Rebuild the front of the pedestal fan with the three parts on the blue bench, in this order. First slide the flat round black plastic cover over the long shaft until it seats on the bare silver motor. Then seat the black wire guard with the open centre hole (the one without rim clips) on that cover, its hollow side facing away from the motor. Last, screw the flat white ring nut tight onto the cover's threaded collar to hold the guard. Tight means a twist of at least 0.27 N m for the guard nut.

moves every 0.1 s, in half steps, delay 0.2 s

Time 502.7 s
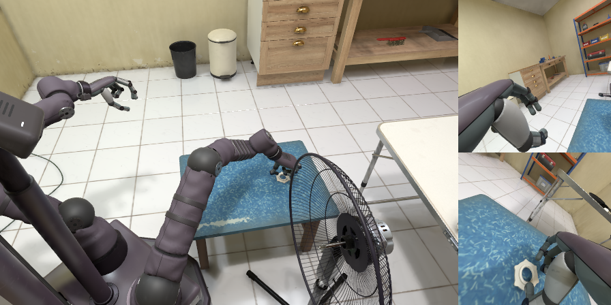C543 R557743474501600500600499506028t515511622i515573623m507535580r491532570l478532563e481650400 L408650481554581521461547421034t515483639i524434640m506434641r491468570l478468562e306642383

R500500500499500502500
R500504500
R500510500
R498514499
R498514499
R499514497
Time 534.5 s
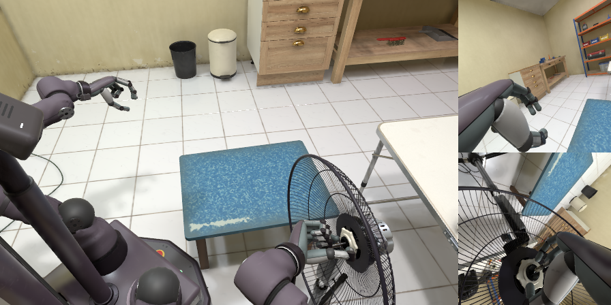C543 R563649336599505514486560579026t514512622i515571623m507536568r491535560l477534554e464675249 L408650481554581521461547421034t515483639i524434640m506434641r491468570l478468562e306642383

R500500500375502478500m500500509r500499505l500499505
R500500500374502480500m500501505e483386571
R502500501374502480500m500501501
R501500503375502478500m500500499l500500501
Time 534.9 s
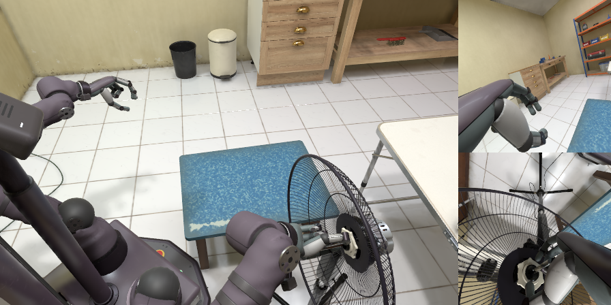C543 R563649336599501512497598520025t515513621i515571623m507535581r491532569l478532561e461653258 L408650481554581521461547421034t515483639i524434640m506434641r491468570l478468562e306642383

R499500502373502477500m500500498
R500500500373500477500e491430569
R500500500375500478500
R500500500375500478500
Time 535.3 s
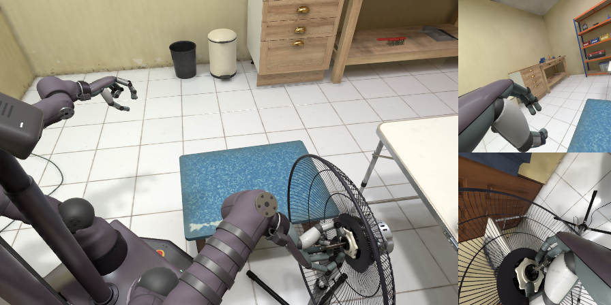C543 R563649336599496512509586450025t515513621i515571623m507535580r491532570l478532563e459638270 L408650481554581521461547421034t515483639i524434640m506434641r491468570l478468562e306642383

R500500500378502477500
R502500501393502479500
R503500502413502483500
R503500502446500490500
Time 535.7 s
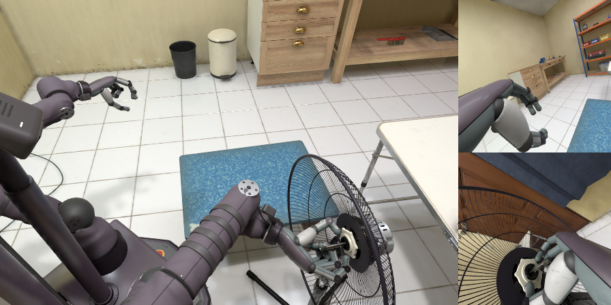C543 R563649336598494516517532407025t515513621i515571623m507535580r491532570l478532563e457628280 L408650481554581521461547421034t515483639i524434640m506434641r491468570l478468562e306642383

hold
R500500500492500498500
hold
hold
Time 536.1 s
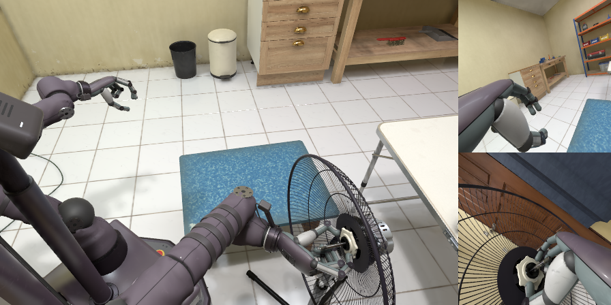C543 R564649337598493518518501402025t515513621i515571623m507535580r491532570l478532563e457625285 L408650481554581521461547421034t515483639i524434640m506434641r491468570l478468562e306642383

hold
R503498499t501511500i501489500
R504496500t500502500i500498499m500500499
R504496500503500499500i500497500m500499500
R503496502506500501500i500497499
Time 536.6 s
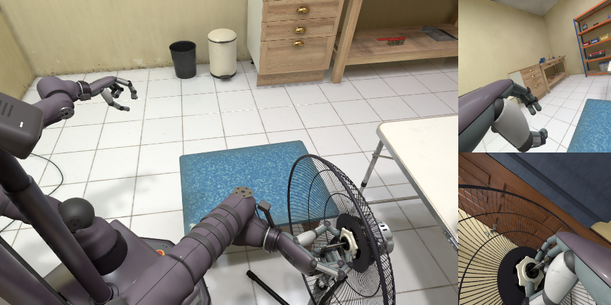C543 R564649337598493518518500402022t515515622i516568623m507535580r491532570l478532563e457624286 L408650481554581521461547421034t515483639i524434640m506434641r491468570l478468562e306642383

R502498501523500504500t500503499i500493498m500500498r500501498l500500498
R500498500543500508500t500507499i501490496m500500496r500500496l500500497e506516478
R501500503575500513500t501508499i502491496m500500496r500500496l500500497
R502500501600500517500t502509499i502490497m500500496r500501496l500501497
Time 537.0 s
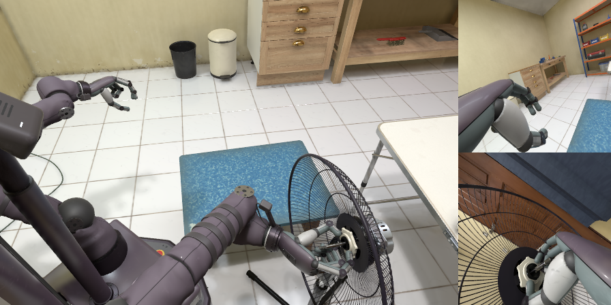C543 R564649336598493518518504402019t515516621i515565622m507535579r491532569l478532562e457625285 L408650481554581521461547421034t515483639i524434640m506434641r491468570l478468562e306642383

R502498501619500521500t502509498m500500496r500501496l500501497
R502498501625498522500m500500496l500501497
R502496501629498524500m500500496r500501497l500501497e509562431
R502496501629498524500
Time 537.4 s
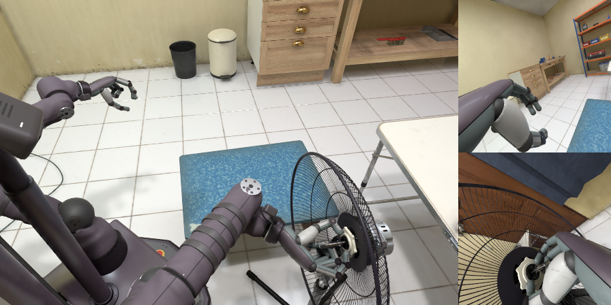C543 R564649337599493514516551415019t514516622i516564623m507535574r491533564l478533558e458629279 L408650481555581521461547421034t515483639i524434640m506434641r491468570l478468562e306642383

R502496501629498524500m500500496r500501497l500501497
R502496501629500524500e517590425
R503496499630500522500m500501497r500501498l499501498
R503496499630500522500
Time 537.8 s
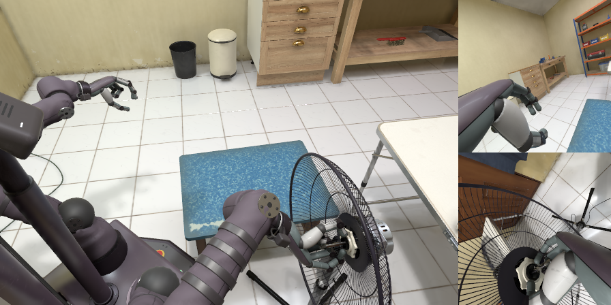C543 R564649337599498511506595470018t514516622i516565623m507535569r491534560l478534554e459639268 L408650481555581521461547421034t515483639i524434640m506434641r491468570l478468562e306642383

R503496499630498522500t503508498m500502499r500502499l499501499
R503496499630498522500
R504496497630498522500e522644441
R504498497625500522500
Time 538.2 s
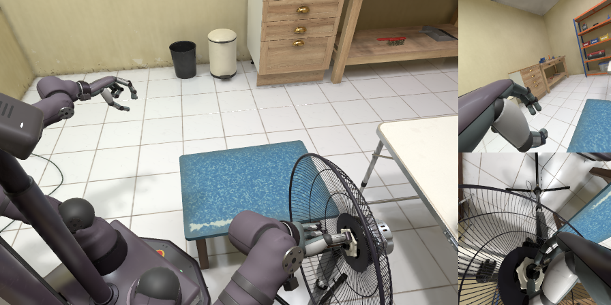C543 R564649337599503511493591541019t514516622i516565623m507536566r491536558l477535552e462656257 L408650481555581521461547421034t515483639i524434640m506434641r491468570l478468562e306642383

R504498497610500521500
R504498497590500516500
R504500497559500510500
hold
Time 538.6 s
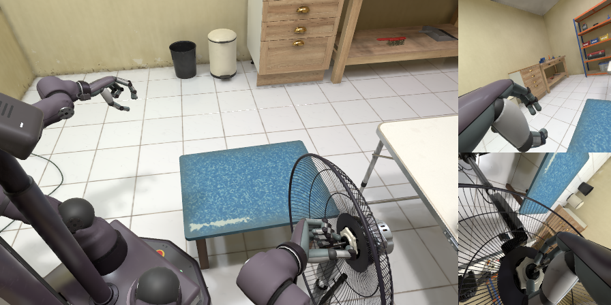C543 R564649337599506515484542589019t515516622i516565623m507537566r491537558l477536552e465677248 L408650481555581521461547421034t515483639i524434640m506434641r491468570l478468562e306642383

hold
hold
hold
R499502497498500499500t501506498i501492497
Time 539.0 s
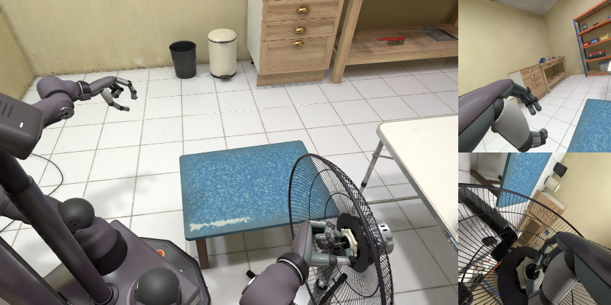C543 R564649337598507517482518597020t515516622i516565623m507537566r491537558l477536552e465685247 L408650481555581521461547421034t515483639i524434640m506434641r491468570l478468562e306642383

R497502496494500499500t500502499i500497499
R497502496475500495500t500499500i500501500
R497502496452500491500t500496500i500503500
R498500499421500485500t499494501i500505500
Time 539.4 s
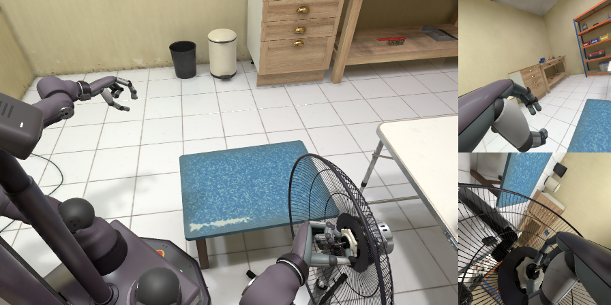C543 R564649337598507517482519596019t515517622i515566623m507537566r491537558l477536552e465686247 L408650481554581521461547421034t515483639i524434640m506434641r491468570l478468562e306642383

R497500501396500481500t500497500i500506500m500497505r500498505l501498504
R499500502381500479500t499499499i499503499m500496507r500498506l501498505e489366544
R499500502375502478500i500501499m500499512r500498506l501498505
R499500502373502477500t501500500m500500510r500498506l500499506
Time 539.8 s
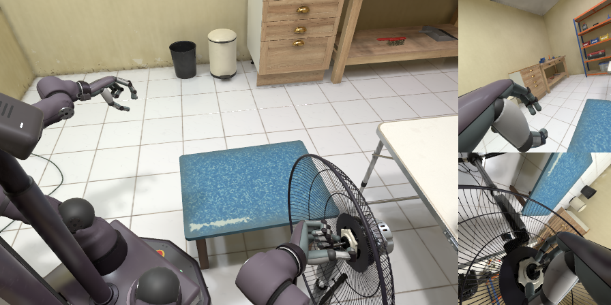C543 R563649336599505515485560579026t515512622i515571623m507535569r491535561l477534554e464674249 L408650481554581521461547421034t515483639i524434640m506434641r491468570l478468562e306642383

R499502502373502477500t501500500m500501508r500498506l500499505e482378568
R500502500375502478500m500502508l500499504
R502502501375502478500
R502500501375502478500m500501500r500500501
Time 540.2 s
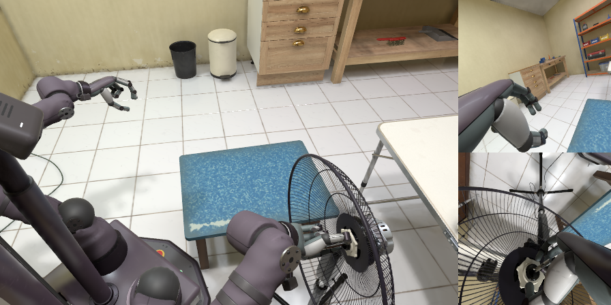C543 R563649336599501512497598520026t515512622i515572622m507534581r491532569l478532561e461653258 L408650481554581521461547421034t515483639i524434640m506434641r491468570l478468562e306642383

R502500501373500477500m500499496e489420572
R500500500375500478500m500499495
R500500500375502478500
R500500500375502478500
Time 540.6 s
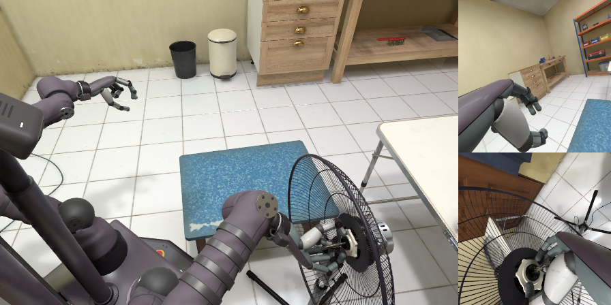C543 R564649336599496513510586450026t515512622i515572622m507535582r491532570l478532562e458638270 L408650481554581521461547421034t515483639i524434640m506434641r491468570l478468562e306642383

R500500500378502477500
R502500501392500480500
R503500502413500483500
R503498504444500489500
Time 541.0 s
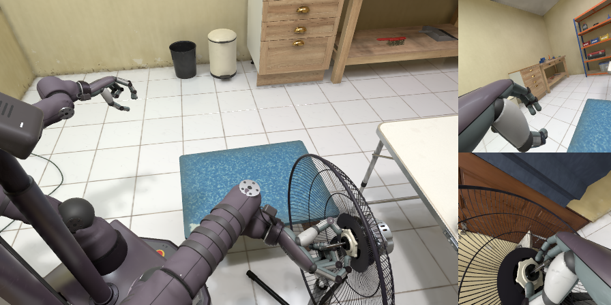C543 R564649336598494516517532407026t515512622i515572622m507535580r491532570l478532562e457628280 L408650481554581521461547421034t515483639i524434640m506434641r491468570l478468562e306642383

hold
hold
R500500500
hold
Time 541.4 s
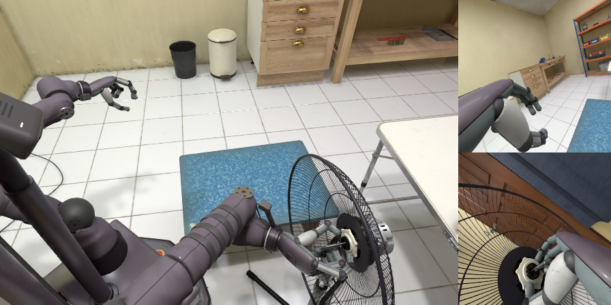C543 R564649337598493519519500402026t515512622i515572622m507535580r491532570l478532562e456625286 L408650481554581521461547421034t515483639i524434640m506434641r491468570l478468562e306642383

hold
R502500501503500499500t501511500i501489500
Rt500502500i500498500m500500499
R502498501504502500500t500501500i500497500m500500499
R502498501506502501500i500498499
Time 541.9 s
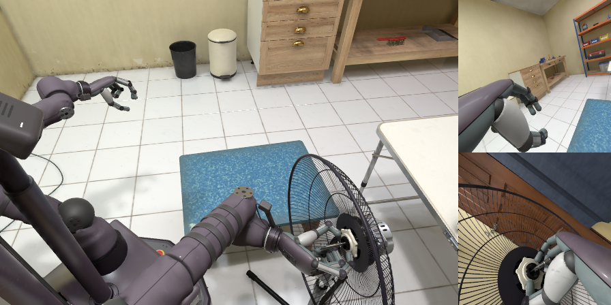C543 R564649337598493518518500402018t515517622i516566623m507535580r491532570l478532562e456624286 L408650481554581521461547421034t515483639i524434640m506434641r491468570l478468562e306642383

R502498501523500504500t500503499i500493498m500500498r500500498l500500498e509508489
R502500501546500508500t500502500i499500500m500500501r500499500l500500501
R502500501579500515500t500502500i500501500r500500501l500500501
R500500500606500520500t500503499i500497499m500500501r500501500l500500501
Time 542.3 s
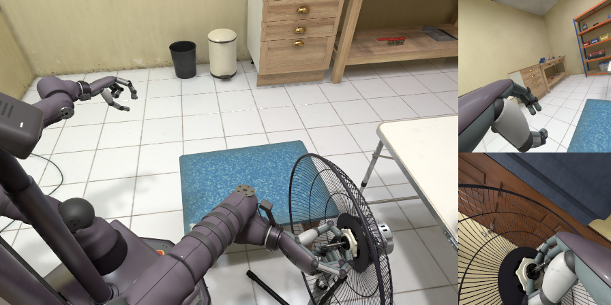C543 R564649337598493517518507402019t515516622i515565622m507535578r491532569l478532561e457624286 L408650481554581521461547421034t515483639i524434640m506434641r491468570l478468562e306642383

R500498500622500523500t501507499i501493498m500500496r500501497l500500497
R502498501631500523500t501505499i501494498r500500496e506556432
R502496501633498524500t502506499i501494498m500500496r500500496l500500497
R502496501634498523500i501493497m500500496r500501496l500501497
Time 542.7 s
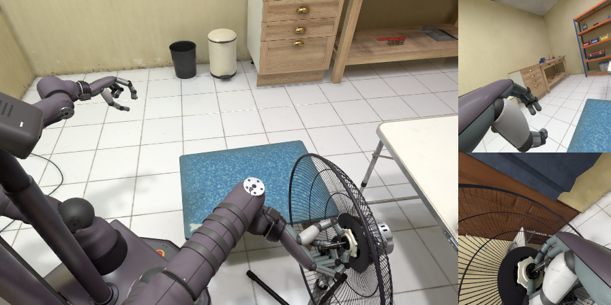C543 R564649337599494513514561422018t514517622i515565623m507535577r491533568l478532561e458629280 L408650481555581521461547421034t515483639i524434640m506434641r491468570l478468562e306642383

R503496499634498523500t502508499i501491497m500500496l500501497
R503496499634500523500t502509498i502490496m500500496r500501497l500501497e517596420
R503496499633500524500m500500496r500501497l500501497
R503496499635498525500
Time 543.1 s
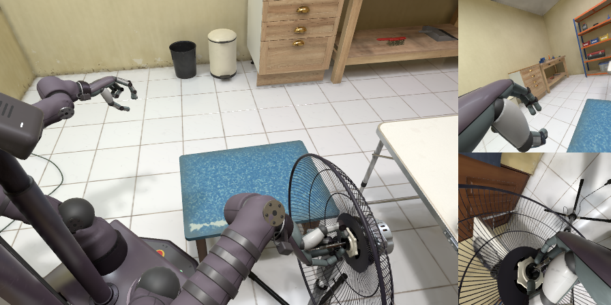C543 R564649337599498511503599485018t514517622i515565623m507535572r491534563l478533557e459640268 L408650481555581521461547421034t515483639i524434640m506434641r491468570l478468562e306642383

R502498497636498524500t503510498i502489496m500501497r500501497l500501497
R502498497631498523500
R502498497615500521500m500501498r500501498l500501498
R504500497594500516500m500502498r500501498l499501499
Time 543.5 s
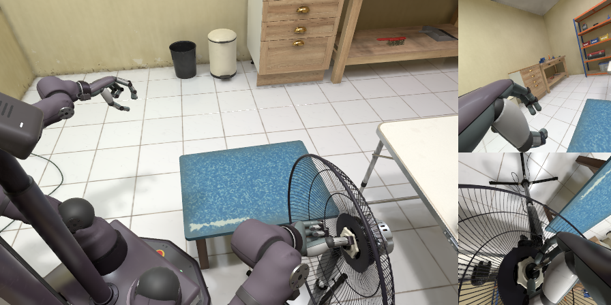C543 R564649337599504512490582556018t514517622i516565623m507536568r491535559l478534553e463657256 L408650481555581521461547421034t515483639i524434640m506434641r491468570l478468562e306642383

R504500497560500511500
hold
hold
hold
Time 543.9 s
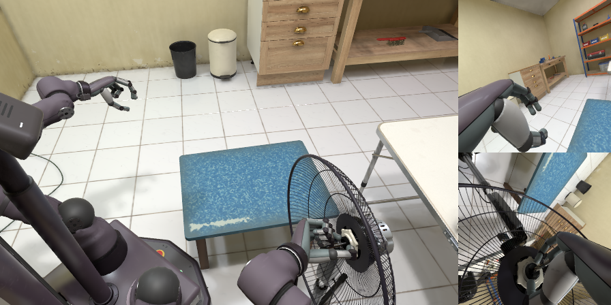C543 R564649337599506515484544588019t514517622i516565622m507538566r491536557l477535552e464675249 L408650481555581521461547421034t515483639i524434640m506434641r491468570l478468562e306642383

hold
R499502497498500499500t501505499i500495499
R497504496493500496500t500501500i500499500
R497504496473500494500t500498500i500502500e497480505
R497504498450502490500t500495500i501504500
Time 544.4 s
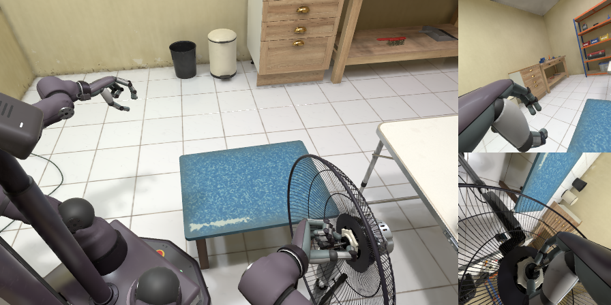C543 R564649337599506515483542589020t514517622i515565623m507538566r491536557l477535552e465676248 L408650481554581521461547421034t515483639i524434640m506434641r491468570l478468562e306642383

R497500501419502484500t498495500i500505500
R497500501393502481500
R499500502377500479500e484372557
R499500502370500478500
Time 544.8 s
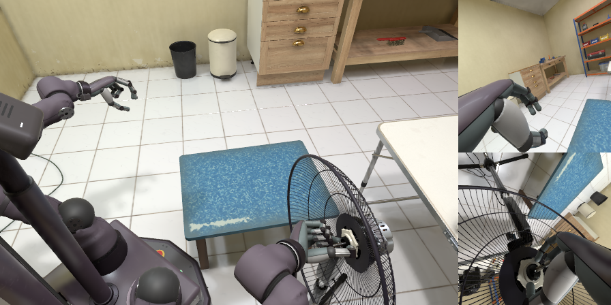C543 R564649336599504513487568572026t513512622i516570623m507538566r491536557l477535552e463670250 L408650481554581521461547421034t515483639i524434640m506434641r491468570l478468562e306642383

R499500502369500477500t500499500
R499500502369502477500t501499500
R500502500369502477500t502500500m500500501r500500501e486402577
R502502501369502477500m500498506r500498505l501498504
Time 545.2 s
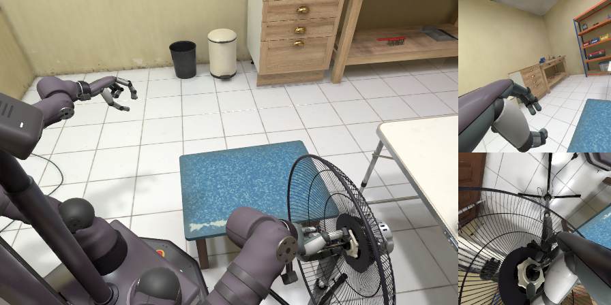C543 R564649336599500512499600509028t512511622i516571623m507538566r491536557l477535552e460650260 L408650481554581521461547421034t515483639i524434640m506434641r491468570l478468562e306642383

R500502500369502477500t502501499m500499507r500496508l501498505
R500500500369502477500m500499507r500497508l501498506
R500500500370502475500m500499507r500499507l500499506e497444570
R500498500373502477500m500499506l500499505
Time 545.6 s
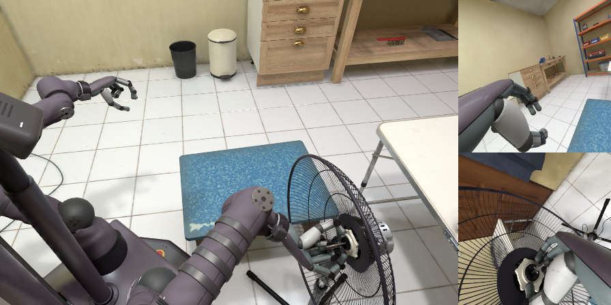C543 R564649336599495513512578439026t515512622i516571623m507537572r491533564l478533556e458635272 L408650481554581521461547421034t515483639i524434640m506434641r491468570l478468562e306642383

R502498501388502478500m500499504r500500503
R503498502410502484500m500500502
R503500502444502489500
R502500501472500493500m500500501
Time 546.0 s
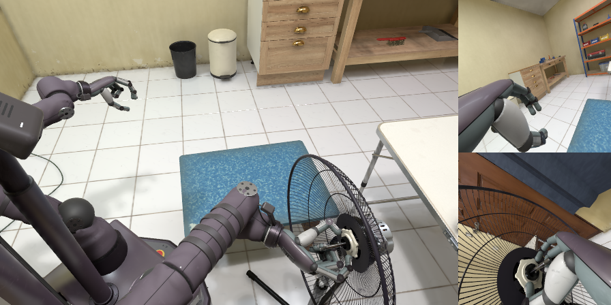C543 R564649336598493517518519403025t515512622i516571623m507535579r491532570l478532562e457627282 L408650481554581521461547421034t515483639i524434640m506434641r491468570l478468562e306642383

R500500500490500497500
R500500500
hold
hold
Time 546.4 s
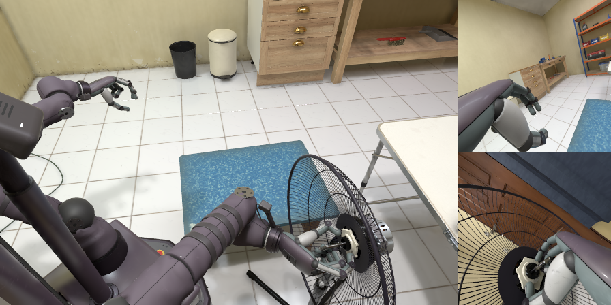C543 R564649336598493518518500402025t515512622i516571623m507535580r491532570l478532562e457624286 L408650481554581521461547421034t515483639i524434640m506434641r491468570l478468562e306642383

R502498501t500501500i500499499
R503498502t500504500i500496498m500500498r500500499l500500499
Rt500501500i500499499m499500500r501500500l500500501
Rt500504499i500496499m500500499r500500499l500500499
Rt500501500i499501501m500500501r500500501l500500501
Rt500501500i500498500m501500500r499500500l500500499
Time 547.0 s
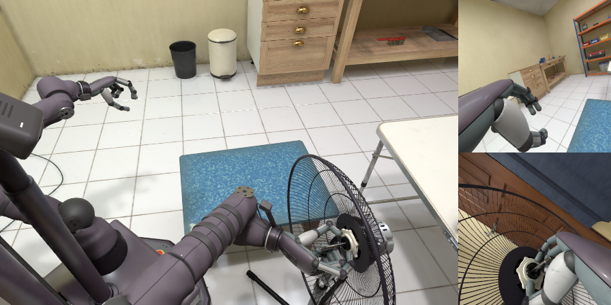C543 R565649337598492518518500402022t515515622i516568621m506535579r491532569l478532562e457624286 L408650481554581521461547421034t515483639i524434640m506434641r491468570l478468562e306642383

Rt500498500i500502501m500500501r500500501l500500501
hold
hold
hold
Rt501510500i500495500
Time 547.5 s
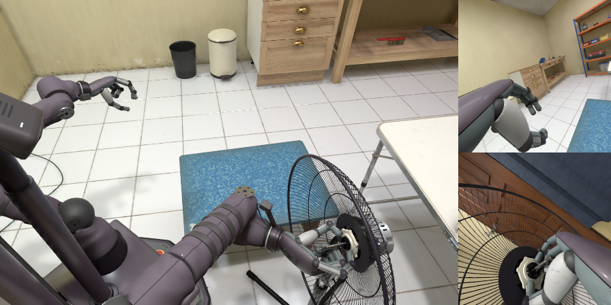C543 R565649337598492518518500402022t515515621i515569622m506535580r491532570l478532563e457624286 L408650481554581521461547421034t515483639i524434640m506434641r491468570l478468562e306642383

hold
Ri500495500
Rt500499499i501496498m500500499r500500499
Rt500499499i501495497m500500498r500500498l500500498
Rt500500499i501494497m500500497r500500497
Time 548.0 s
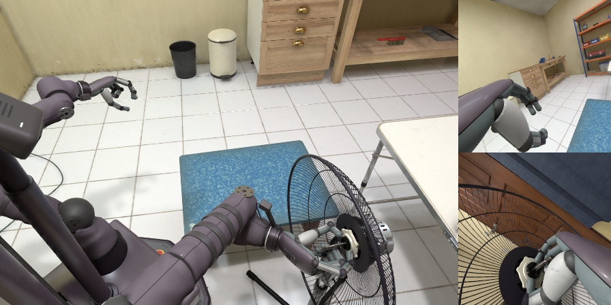C543 R564649337598492518518500402017t515519622i515567623m506535580r491532570l478532563e457624286 L408650481555581521461547421034t515483639i524434640m506434641r491468570l478468562e306642383

Rt500503500m500500497r500501497l500501497
Rt500504500i501495499m500500497r500501497
Rt500506499i501493498m500500497l500501498
Rt500507499r500500498l500500498
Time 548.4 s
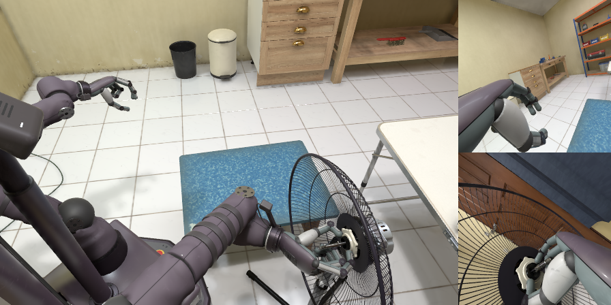C543 R565649337598492518518500402018t515517622i515566622m506535576r491533567l478532560e457624286 L408650481554581521461547421034t515483639i524434640m506434641r491468570l478468562e306642383

R502498501499500502500t500508498i501492497m500500498
hold
R501498503503500504500t500509498i501490497r500501499l500500499
R501498503514500503500
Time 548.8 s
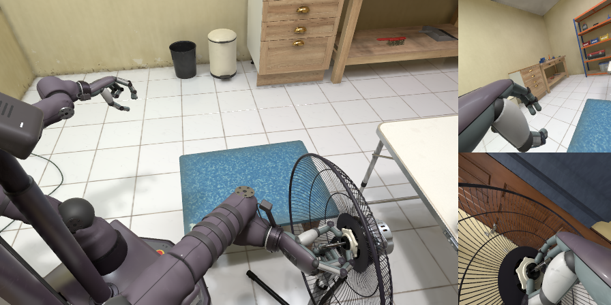C543 R564649337598493518518500402018t515517622i515566622m506535573r491533564l478533558e457624286 L408650481554581521461547421034t515483639i524434640m506434641r491468570l478468562e306642383

R501498503528500507500t501510498i502489496m500501499r500500499l500501499
R501498503537500507500
R502498501543500508500t502511497i502488495m500501498r500500499l500501499
R502498501546500508500
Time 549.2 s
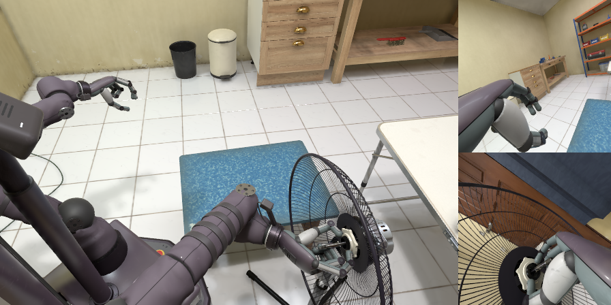C543 R564649337598494517518510402018t514517622i515566623m506536572r491534563l478533557e457625286 L408650481554581521461547421034t515483639i524434640m506434641r491468570l478468562e306642383

R502498501546500508500t502513497i502487495m500500498r500501498l500500499
R502500501546500508500i503486494
R502500501546500508500e506516478
R502498501546500508500t503515496i503485493m500500499r500500499l500500499
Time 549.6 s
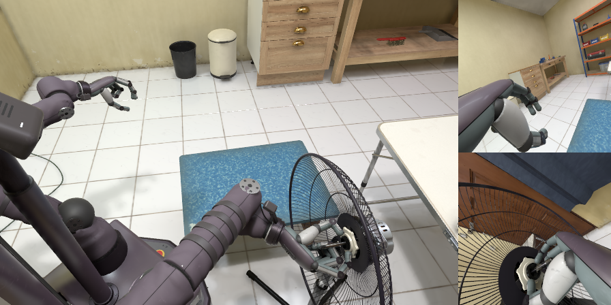C543 R564649337599494515516534408019t514517622i515566623m506536570r491534562l478534556e457626283 L408650481554581521461547421034t515483639i524434640m506434641r491468570l478468562e306642383

R502498501545500509500
R502498501545500509500t504516496i502483493m500500499l500501499
R502498501545500509500
R502498501546500508500t503517495i502482492m500501499r500501499l499501499
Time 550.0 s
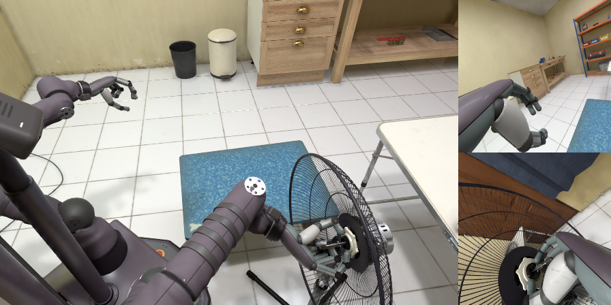C543 R564649337599495514514558420018t514518622i516566623m506536569r491535561l478534555e458629280 L408650481555581521461547421034t515483639i524434640m506434641r491468570l478468562e306642383

R502498501546500508500
R502498501546500508500t503518495i503481491m500500498r500501499
R502500501546500508500
R502500501544500507500t504519494i504480490m500500499r500500499l500500499
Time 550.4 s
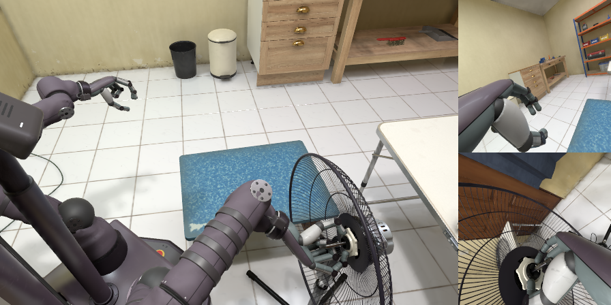C543 R564649337599496512511577437019t514518622i515566623m506537568r491536560l477535554e458632276 L408650481555581521461547421034t515483639i524434640m506434641r491468570l478468562e306642383

R502500501546500508500e507528472
R502498501545500509500
R503498499543500508500t503520494i504479490m500501499r500501499l500501499
R503498499531500506500
